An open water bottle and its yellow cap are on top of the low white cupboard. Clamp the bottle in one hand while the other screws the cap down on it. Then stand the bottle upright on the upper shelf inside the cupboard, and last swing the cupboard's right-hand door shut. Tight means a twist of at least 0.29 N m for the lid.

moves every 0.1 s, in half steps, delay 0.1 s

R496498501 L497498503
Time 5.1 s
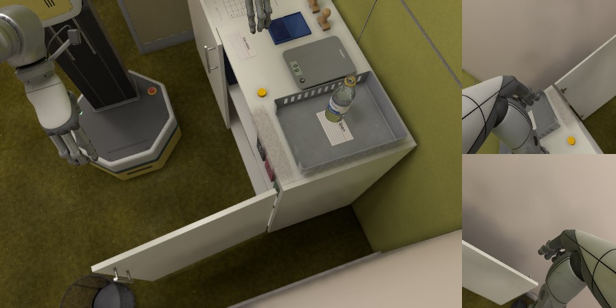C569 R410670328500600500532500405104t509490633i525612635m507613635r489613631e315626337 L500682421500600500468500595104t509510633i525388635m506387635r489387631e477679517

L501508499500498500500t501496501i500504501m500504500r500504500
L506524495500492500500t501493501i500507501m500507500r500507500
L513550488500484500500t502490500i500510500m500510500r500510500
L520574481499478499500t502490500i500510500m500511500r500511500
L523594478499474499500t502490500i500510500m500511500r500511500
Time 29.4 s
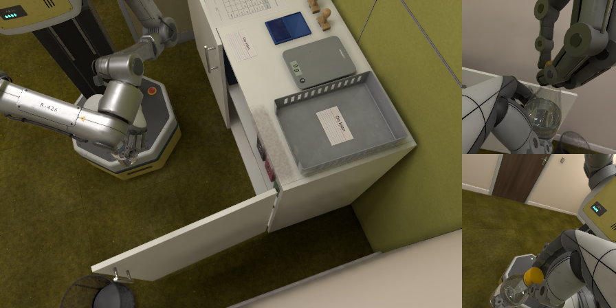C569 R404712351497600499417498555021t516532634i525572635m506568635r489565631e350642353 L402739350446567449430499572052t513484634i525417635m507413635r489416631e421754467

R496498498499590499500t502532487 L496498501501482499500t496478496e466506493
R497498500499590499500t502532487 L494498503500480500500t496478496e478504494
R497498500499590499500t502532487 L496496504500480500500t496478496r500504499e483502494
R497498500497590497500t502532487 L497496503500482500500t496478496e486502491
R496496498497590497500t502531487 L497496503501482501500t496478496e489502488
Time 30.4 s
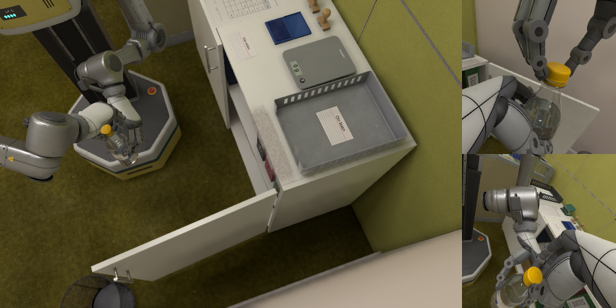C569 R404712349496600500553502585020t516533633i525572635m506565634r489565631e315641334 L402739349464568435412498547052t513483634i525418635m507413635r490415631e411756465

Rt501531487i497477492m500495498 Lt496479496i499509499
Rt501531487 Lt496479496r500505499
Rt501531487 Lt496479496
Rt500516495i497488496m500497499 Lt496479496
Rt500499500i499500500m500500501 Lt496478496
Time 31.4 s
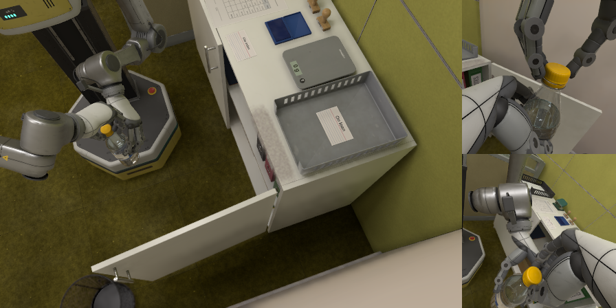C569 R404712349497600500558501582023t515531634i526575636m506566634r489567631e311640333 L402739349466568435411498545051t513483634i525418636m507413635r490415631e411756465

Rt499492500i499507499m500512500r500511500 Lt496478496
Ri498507499m501513500r500510500 Lt496478496
Rt499497501i499502500m501508501 Lt496479496
Ri499499500m500501501 Lt496479496
Rt500501500i500496500 Lt496479496
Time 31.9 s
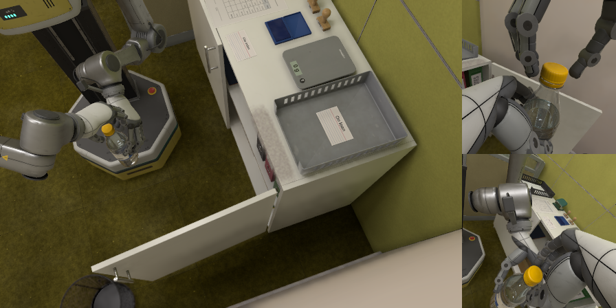C569 R404712349497600500558501582041t514523634i525581635m507580635r489578631e311640333 L402739349466568435411498545051t513483634i525418636m507413635r489415631e410756465

Rm500498500 Lt496479496
Lt496479496
Lt496479496m499506499
Lt496479496
Lt496479496
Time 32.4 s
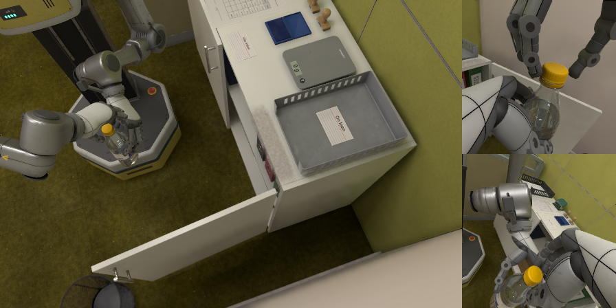C569 R404712349497600500558501582037t514524634i525578635m507578635r489578631e311640333 L402739349465568435411498545051t513483634i525418636m507413635r489415631e410756465

R497498503497500500500r500499500 Lt496479496
R496498507t500505500i500497500m500498500 Lt496479496
R493498510499500499500t500500501i500499500m500499500 Lt496479496
R491498511499500499500t500503500i500498500m500499500r500499500 Lt496479496
R493498510t500499500 Lt496479496
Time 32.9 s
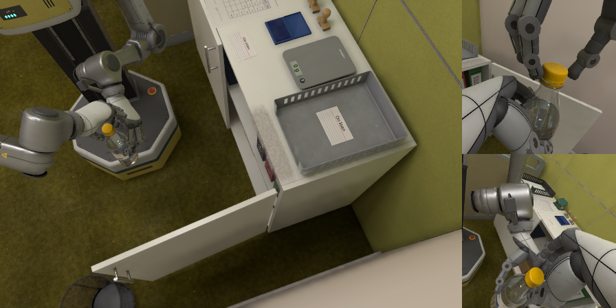C569 R403712350498600499558502582034t514526634i525576635m507577635r489577631e311639333 L402739349465568435411498545051t513483634i525418636m506413635r489415631e410756465

R497498506499500499500 Lt496479496
Lt496479496
Rt500499500 Lt496479496
R497498503t501503500i500497500m500497500r500496500 Lt496479496
Rt501505500i500496500m500495500r500495500 Lt496479496
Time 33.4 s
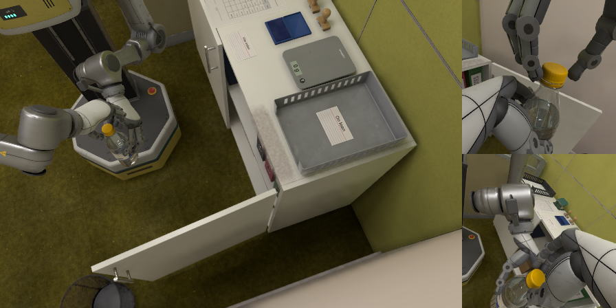C569 R403712351499600498558502581034t514526634i525576635m507576635r489577631e310639333 L402739349465568435411498545051t513483634i525418636m506413635r489415631e410756465

Ri500496500r500495500 Lt496479496
Rt501504500i500496500m500495500r500495500 Lt495479496
Rt500499500i500496500m500501500r500495500 Lt495479496
Ri500498500m500501500r500495500 Lt495479496
Rt501514496i499494498m500496498r500497500 Lt495479496
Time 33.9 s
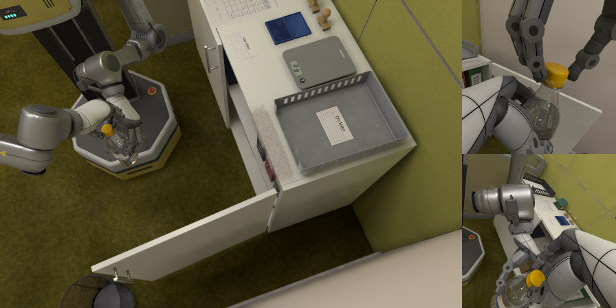C569 R403712351499600498558502581027t515528634i525570636m507573636r489568631e310639333 L402739349465568435411498545051t513483634i525418636m506413635r489415631e410756465

Rt503528491i498488496m500491497 Lt495479496
Rt502524493i498489497m500493498 Lt495479496
Rt502522493i498488496m500492498 Lt495479496
Rt502523492i498486495m500491497 Lt495479496
Rt502523492 Lt495479496
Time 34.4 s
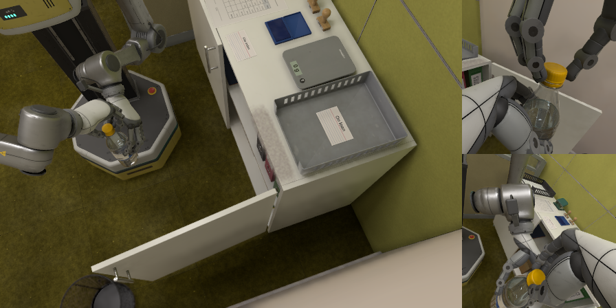C569 R403712351499600499558502581023t516532634i525571635m507573635r489566631e310639333 L402739349465568435411498545051t513483634i525418636m506413635r489415631e410756465

Rt502523492 Lt495479496
Rt502523492i499486496 Lt495479496
Rt502523492 Lt495479496
R499498501500506500500t501523492 Lt495479496
R499498501500518500500t501522493 Lt495479496
R497498503499530499500t501522493 Lt495479496
R497498503499540499500t501523493 Lt495479496
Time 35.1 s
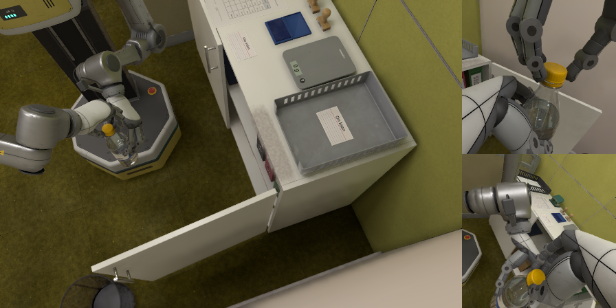C569 R403712351498600499565502576023t516532634i526570635m507573635r489566631e309638333 L402739349465568435411498545051t513483634i525418636m506413635r489415631e410756465

R497496503499540499500t502526490i497485495m499490496 Lt495479495
R497496503500536500500t503530488i497484494m499489496 Lt494479495m500506498
R498498504500526500500t503533486i497482493m499487495 Lt494479496
Rt503532487i498484494 Lt494479496i499510498
Rt503531487 Lt494480496
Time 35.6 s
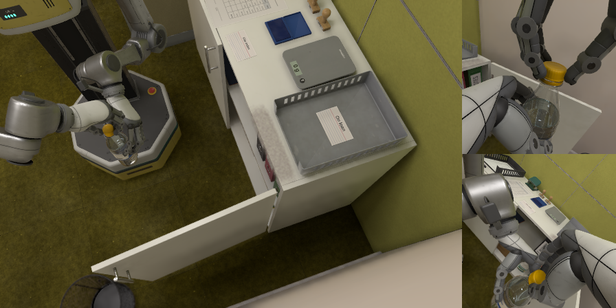C569 R403712351498600499584502555021t516533633i525567634m507573635r489566631e304631333 L402739349465568435411498546051t513483633i525418636m506413635r489415631e411756465

Rt502531487m499486495 Lt494479496
Rt502531487 Lt494479496
Rt501516495i498492498m500493498 Lt494479496
Rt500499500i500499500m501500500 Lt494480496
Ri500501500r500501500 Lt494480496
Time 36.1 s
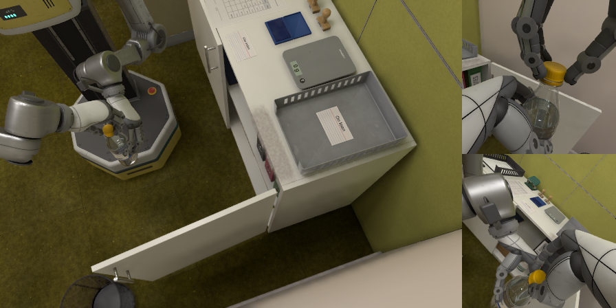C569 R403712351498600499584502555022t516533633i526568635m507574636r489566631e304631333 L402739349465568435411498546051t513483633i525418636m506413635r489415631e411756464

Rm500501500 Lt494479496
Rt500501500i500501500r500502500 Lt494479496
Rt500500499i500501500m500501500r500502500 Lt494479496
R499498501t499496500i500505500m500505500r500506500 Lt494480496
Rt499491500i499510500m500507500r500510500 Lt494480496
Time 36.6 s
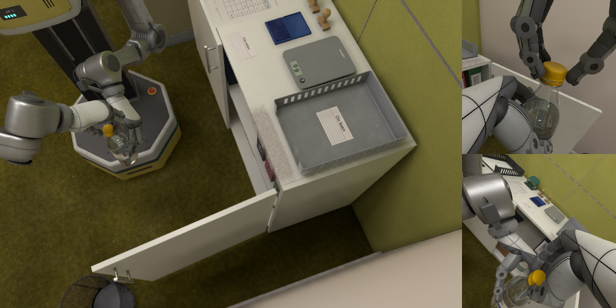C569 R403712351498600499584502554026t515530633i526570635m507576636r489568631e304631333 L402739349465568435411498545051t513483633i525418636m506413635r489415631e411756464

Ri499511500m499505499r500510500 Lt493479496m501506499
Rt499495500i499506500m499501499 Lt493479496
Ri500500501m500498500 Lt493479496
Rt500500501m500497500 Lt493479496m500506499
R499498501500498500500t500501500r500499500 Lt493479496
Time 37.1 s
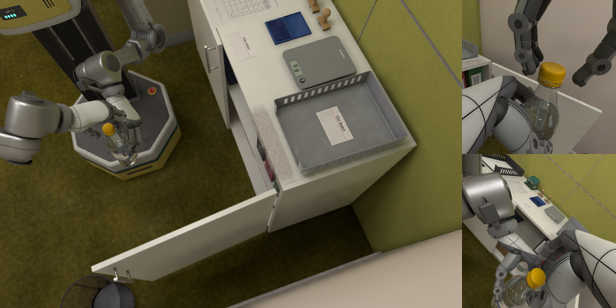C569 R403712351498600499584502554041t514522634i525580635m506580635r489579631e304631333 L402739349465568435411498545051t513483633i525418635m507413635r489415631e410756465

R499498501500492500500t500504500i499499500m500499500 Lt493479496
R499498501500482500500t501509499i499496499m500498500 Lt493479496
R499498501500472500500t500501500i500499499m500499500 Lt493479496
R499498501500464500500t500498500 Lt493479496
R500500500500462500500i500502500 Lt493479496
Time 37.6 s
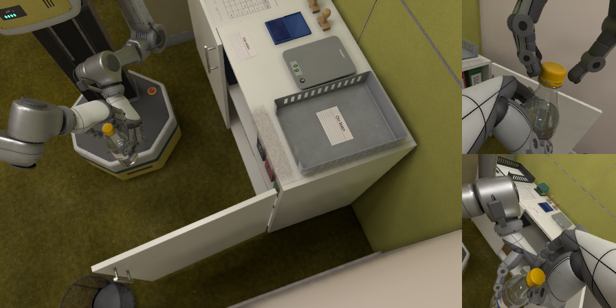C569 R403712351499600498575502566033t515527634i525576635m506578635r489578631e305634333 L402739349465568435411498545051t513483633i525418635m507414635r489415631e410756465

R501498501500468500500 Lt493479496
R500498503501476501500 Lt493479496
R497498503501486501500 Lt493479496
R499498501499494501500 Lt493479496
R499498501 Lt493479496
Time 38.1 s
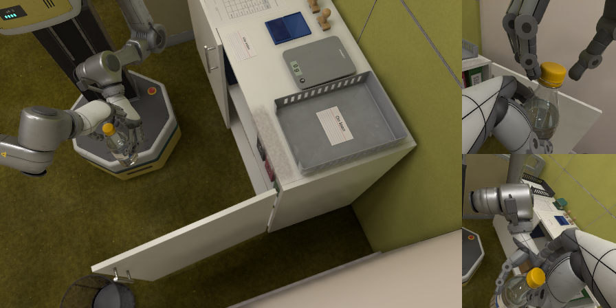C569 R403712351498600499558502581037t514524634i525578635m506578635r489578631e310639333 L402739349465568435411498545051t513483633i525418635m507414635r489415631e410756465

Lt493479496
Lt493479496
Rt500502500i500498500m500497500r500496500 Lt493479496
Rt501504500i500496500m500495500r500495500 Lt493479496
Rr500495500 Lt493479496
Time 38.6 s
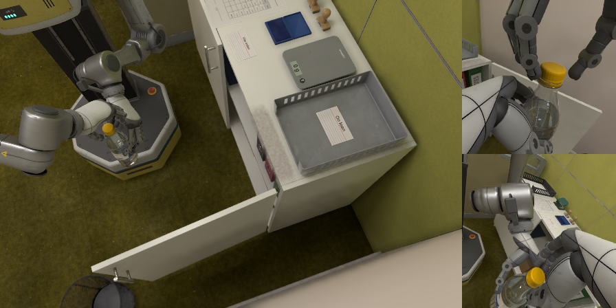C569 R403712350498600498558503582036t514525634i525577635m506576635r489576631e310639333 L402739349465568435411498545051t513483633i525418635m507414635r489415631e410756465

Rt501503500i500496500m500495500r500495500 Lt493479496
Rt500503500i500497500m500495500r500495500 Lt493479496
Ri500496500m500495500r500495500 Lt493479496
Rt500498500i500496500m500501500r500495500 Lt493479496i500509499
Ri500499500r500495500 Lt493479496
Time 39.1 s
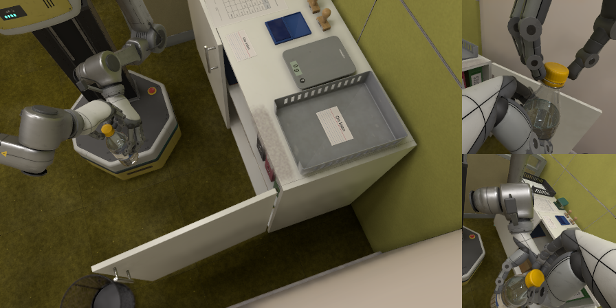C569 R403712351498600498558503582027t515528634i525572635m506570636r489568631e310639333 L402739349466568435411498545051t513483633i525418635m507414635r489415631e410756465

Rt501513497i499495498m500496498r500498500 Lt493479496
Rt502525493i499489496m500491497 Lt493479496
Rt501517496i499492498m500493498 Lt493479496
Rt501517495i499490497m500493498 Lt493479496
Rt501521493i499488496m500491497 Lt493479496
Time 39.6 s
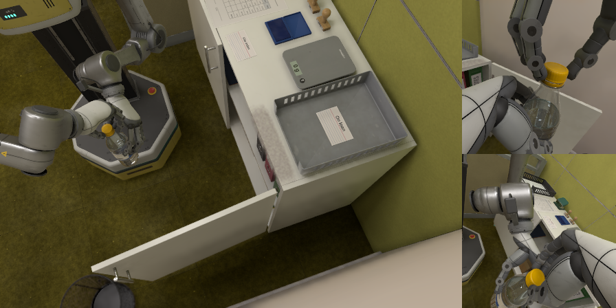C569 R403712351498600498558503582024t515531633i525571635m506571635r489566631e310639333 L402739349466568435411498545051t513483633i526418636m507414635r489415631e410756464

Rt502522493i499486496 Lt493479496
Rt502523493m500490497 Lt493479496i499509498
R497498503500504500500t502524492i498485496 Lt493479496
R497498503500512500500t502528490i497483495m499489496 Lt493479496
R497498503499522499500t503531488i497482493m499488495 Lt493479496
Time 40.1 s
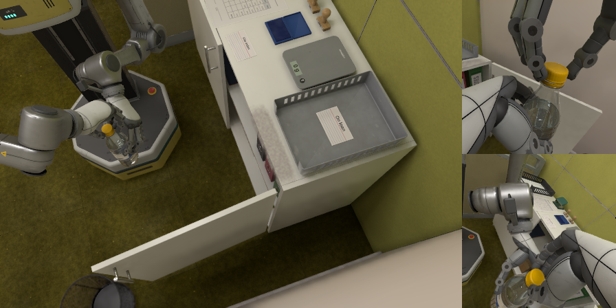C569 R403712351498600498560502580023t515531633i525570635m507570636r489566632e310639333 L402739349466568435411498545051t513483633i525418635m507414635r489415631e410756464

R497498503499530499500t502530489i498482494 Lt493479496
R497498500499530499500t502524492i498486495m500490496 Lt493479496
R499498501500526500500t502528490i498485495m500489496 Lt493479496
R499498501500520500500t503532488i497483494m500488496 Lt493479496
Rt503533486i497482493m500488495 Lt493479496
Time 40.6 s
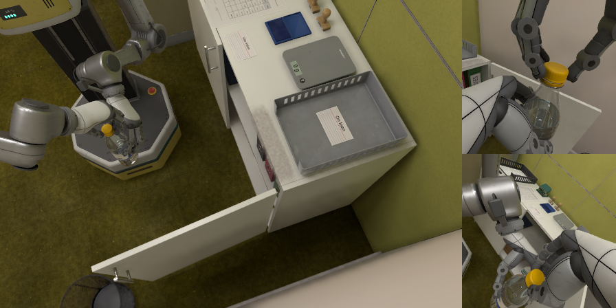C569 R403712351498600499576503565023t515531634i526569635m507570635r489566632e306635333 L402739349465568435411498546051t513483633i526418635m507414635r490415631e411756465

Rt503533487m499487495 Lt493479496
Rt503533487 Lt493479496
Rt503532487 Lt493479496
R499498501499508499500t503533487m500487495 L498496504500496500500t493479496
R497498503499520499500t503533487 Lt493479496
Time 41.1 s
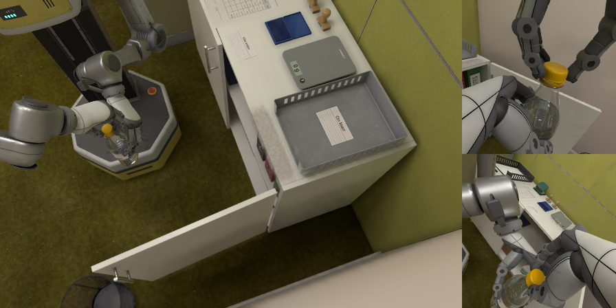C569 R403712351498600499578502563022t515531634i526569635m506570635r489566632e306634333 L402739349465568435411498546051t513483633i526418635m507413635r490415631e411756465

R496498501500522500500t503533487 Lt493479496
R497496500500514500500t503533487i497482494 Lt493479496r500505499
R499498501t503533487 Lt493479496
Rt503533487 Lt493479496
Rt503533487 Lt493479497
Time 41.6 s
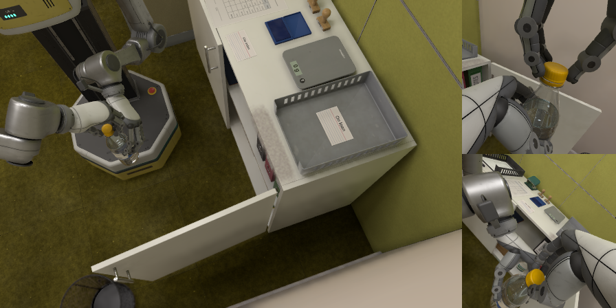C569 R403712351499600499584502555022t515531634i526569635m507571636r489566632e304632333 L402739349465568435411498546051t513483633i526419635m507413635r490414631e411756465

Rt501517495i498491498m499493498 Lt493479497
Rt500501500i499500500m500499500 Lt493479496
Rt500499500i500501500m500501500r500501500 Lt493479496
Lt493479496
R499498501t500500499i500501499m500500499r500502500 Lt493479496
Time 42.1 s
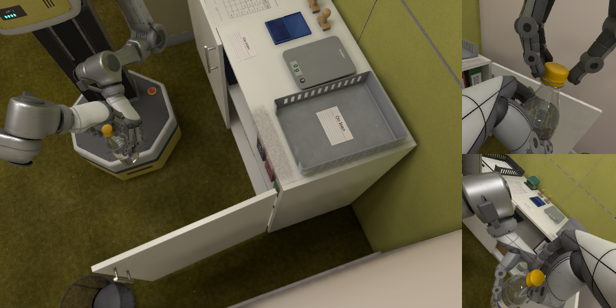C569 R403712351498600499584502555027t515529634i526570635m507572636r489566632e304632333 L402739349465568435411498545051t513483634i525418635m507413635r490414631e410756465

Ri500501500m500501500r500502500 Lt493479496
Rt499496500i500505500m500504500r500506500 Lt493479496
Rt499492500i499510500m500508499r500511500 Lt493479496
Rt498491500i499514500m500509499r500512500 Lt493479496
Rt499494500i498509500m499505499r500510500 Lt493479496
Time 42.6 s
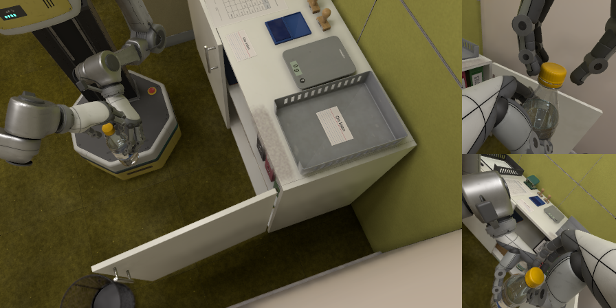C569 R403712351498600499584502554039t514523634i526578635m507578635r489575632e304631333 L402739349466568435411498545051t513483634i525419635m507413635r490414631e410756464

Rt500498500i499502500m499502500 Lt493479496
Ri500497500 L499496501500502500500t493479496
R497488503t499497500i500501500m500504500r500504500 L500504503t493479496e517496503
R499472501r500504500e496494501 L504520504t493479496e525496515
R492448500500498500500e486484502 L519538515500494500500t493479496e521496535
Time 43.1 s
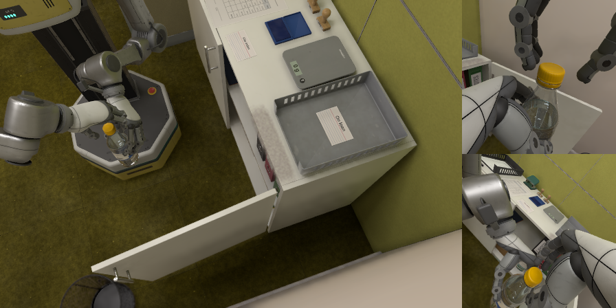C569 R403711350498600499584502554049t513518634i525584635m506584635r489584632e304631333 L402740349465568435411498546051t513483634i525419635m507413635r490414631e411756465

R477426496500492500500 L546550531501488499500t493479496
R457428489500484500500 L565554543501484499500t493479496i499508499
R433450481501476499500 L575560548501482499500t493479496
R415474473503472500500 L573562546500482500500t493479496e506490571
R406484470503470500500 L573560546500482500500t493479496e506488565
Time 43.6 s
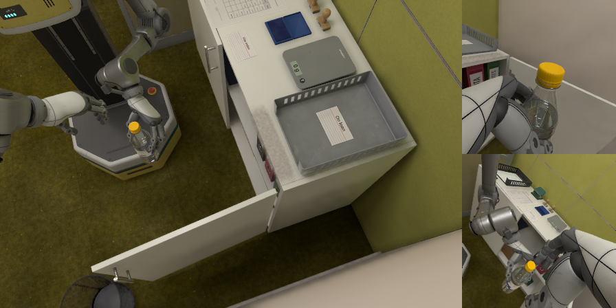C569 R393696347500600499577501564053t513517634i525585635m506586635r489586632e295626333 L417755358473568432406498535051t513483634i525419635m507413635r490414631e414755480

R408484471503468500500 L575560548501480499500t493479496e499488558
R409484473501468501500 L576562549501480499500t493479496e493488551
R420486476501472501500 L575560551501480499500t493479496e490490545
R438490481501478501500 L575560551501480499500t493479496e487490539
R461494487501486501500 L572562551501480499500t493479496e483492532
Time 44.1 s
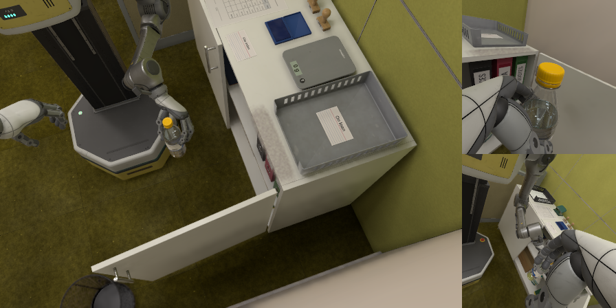C569 R371692340500600500557500582053t513517634i525585635m506586635r489586632e278629333 L437772370485569429402498519051t513483634i525419635m507413635r490414631e414751496

R482496495 L572562551501480499500t493479496e481494526
L572562553501478499500t493479496e480498519
L570562555501478499500t493479496e480498513
R497500503500498500500 L567562555501478499500t493479496e479500506
L567562555501478499500t493479496e477502499
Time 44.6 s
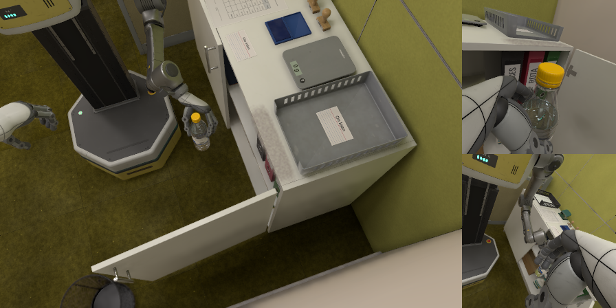C569 R368692338500600500554500584053t513517634i525585635m506586635r489586632e275629333 L457789383498569428400498501051t513483634i525419635m507413635r490414631e409749504

R499500501500500500500 L569560556501476499500t493479496e478506494
R499498501 L569558556501474499500t493479496e485506490
L570556558501474499500t493479496e498506489
L574550559501472499500t493479496e501506483
L576546561501470499500t493479496e497508476
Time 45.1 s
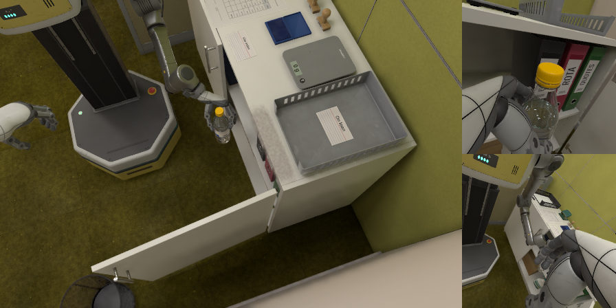C569 R367692338500600500554500584053t513517634i525585635m506586635r489586632e275629333 L476806398514570430402499479051t513483634i525419635m507413635r490414631e405750503

L576544561500468500500t493479496e498510469
L576540561500466500500t493479496e504512466
L579534561501464499500t493479496e511512462
L577530559501464499500t492479496e517510460
L576528558500464500500t492479496e524508458
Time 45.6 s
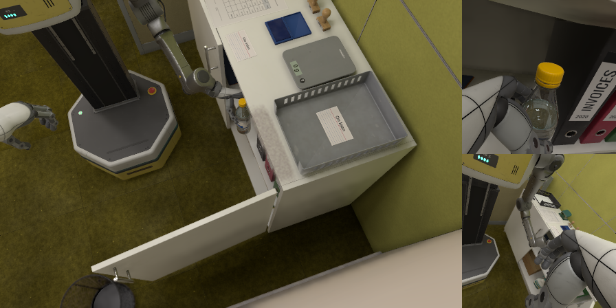C569 R368692338500600500554500584053t513517634i525585635m506586635r489586632e275629333 L498817414534570437413499452051t513483634i525419635m507413635r490414631e406752496

L565524552500468500500t492479496
L548516537501478499500t492479496
L525506521503486500500t492479496
L508498509t492479496
Lt492479496
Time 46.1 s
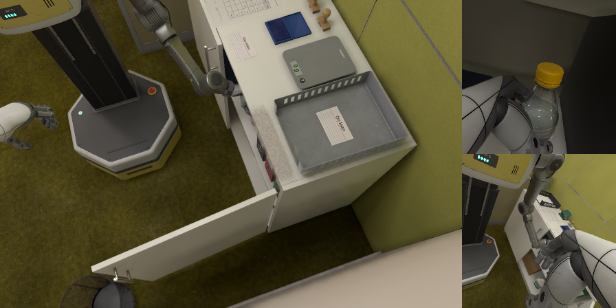C569 R368692338500600500554500584053t513517634i525585635m506586635r489586632e275629333 L511823424546570445424499435051t513483634i525419635m507413635r490414631e411754489

Lt492479496
Lt492479496
L499496501t492479496
Lt492479496
L501504501t492479496r500504500
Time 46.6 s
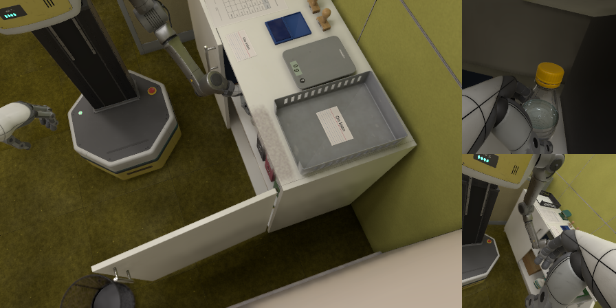C569 R368692338500600500554500584053t513517634i525585635m506586635r489586632e275629333 L511823424546571446424499434051t513483634i525419635m507413635r490414631e411754488

L501512501499500501500t492479496
L501516501498500504500t492479496
L500516503t492479496
L500516503500500503500t492479496r500505499
L500514503500500503500t492479496
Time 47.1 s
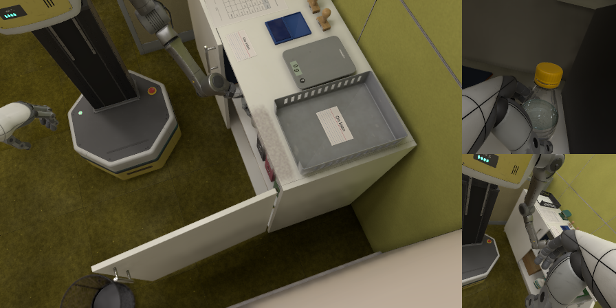C569 R368692338500600500554500584053t513517634i525585635m506586635r489586632e275629333 L512827424544571445424497435051t513483634i525419635m507413635r489414631e412754487

L500506500t492479496
L497504503t492479496
Lt492479496r500504500
Lt492479496
L500504503t494484497i499506499m500504499r500503500
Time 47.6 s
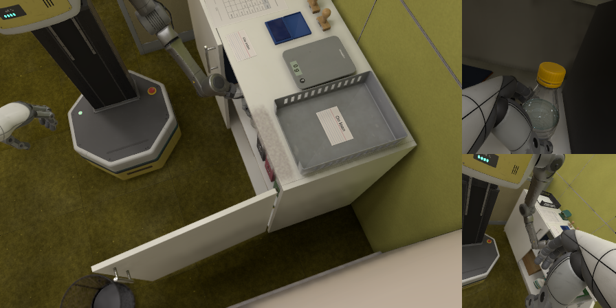C569 R367692338500600500554500584053t513517634i525585635m506586635r489586632e275629333 L512828424544571445424496435051t513483634i525419635m507414635r490414631e413754486

Lt498495500i500502500m500502500r500501500
Lt500501500i500499500m500499500r500500499
L499504501r500499500
Lt500499500i500498500m500499500r500499500
Lt500499500m500499500r500499500
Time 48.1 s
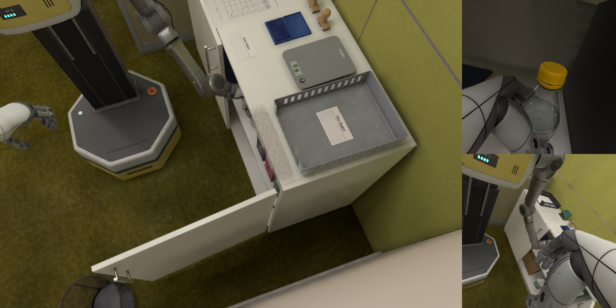C569 R367692338500600500554500584053t513517634i525585635m506586635r489586632e275629333 L512829424544571445425496435055t512487634i525418635m507412635r490413631e413754486

Lt500501500i500497500m500497500r500497500
Lt499504500i500492500m500492500r500493500
Lt499509499i500488500m499490500r499490500
Lt498511499i499487500m499489500r499489500
Lt499508500i499491500r499493500
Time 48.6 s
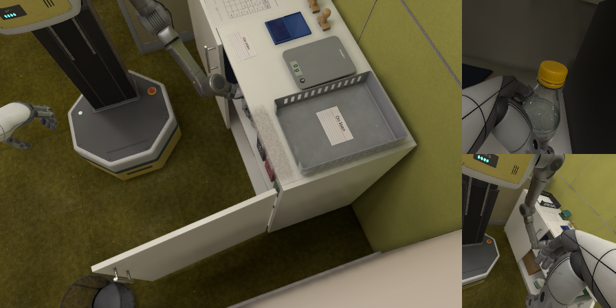C569 R368692338500600500554500584053t513517634i525585635m506586635r489586632e275629333 L512829424544572445425496435071t512493634i526407635m507403635r489404631e413754486

Lt499503500m500498500
L497498503
L487496512t500502500i500496500m500498500r500497500
L472492526m500498500
L453488541
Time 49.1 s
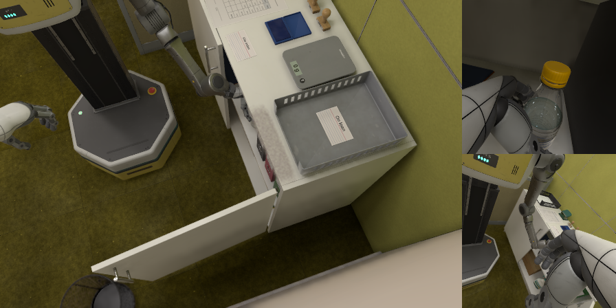C569 R368692338500600500554500584053t513517634i525585635m506586635r489586632e275629333 L510829426543572445425496435084t511499633i525399636m507398635r489398631e412754487

L436482546503498503500e447494552
L421470521508496506500e438496536
L414458484515492510500e435502503
L411452457519492515500e452506484
L413448445521492513500t500497500i500501500m500502500r500503500e488504487
